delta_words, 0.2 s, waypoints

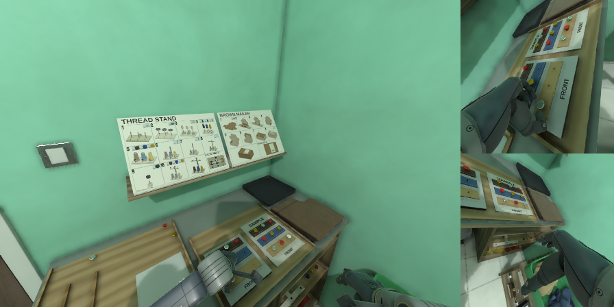R 328 529 255, 3 100 5, 21 -6 98, 96, tips 15 -12 123, 21 106 124, 4 106 125, -13 107 122, -28 104 102. L -1 602 365, 0 100 0, -19 0 -98, 16, tips 17 -25 106, 17 -69 107, 7 -43 72, -10 -41 63, -21 -39 57. Base. Camera 635, 0 34 94, 100 0 0

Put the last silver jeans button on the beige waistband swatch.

L left 31 up 18 away 5 ccw 1 open 1t500500500i500501500m500500501r500500501l500500502
